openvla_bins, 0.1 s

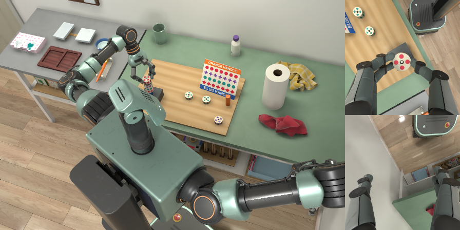R 447 309 1375, 12 55 83, -72 -53 45, 126, tips 0 -75 146, 12 74 147, -12 74 147. L -123 -170 1737, 31 73 61, -80 54 -24, 30, tips 0 24 145, 12 -24 146, -12 -23 146. Base. Camera 1516, -12 -55 -83

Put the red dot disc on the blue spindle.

128 128 128 128 128 128 255 128 128 128 128 128 128 128 128 128 129 129 131 128 128 128 31 128 128 128 128 128 128 128 128 128 128 128 128
